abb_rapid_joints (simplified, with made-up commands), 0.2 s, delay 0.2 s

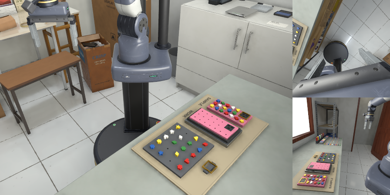R joints 37 17 81 0 82 -37, 385 -246 1142, 0 0 -100, 0 -100 0, 110. Torso joints 533. Base. Camera 1152 12 1470, -81 3 -59, 5 100 -1
MoveAbsJ [37.1,17.2,81.2,0.0,81.7,-37.1], v10, fine, tool0;
g_MoveTo 110.0;
Set_torso [532.8];
Set_base [0.0,0.0,0.0];

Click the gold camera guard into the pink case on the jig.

MoveAbsJ [37.2,17.0,81.3,0.0,81.7,-37.2], v80, fine, tool0;
Set_base [36.8,-31.6,2.0];
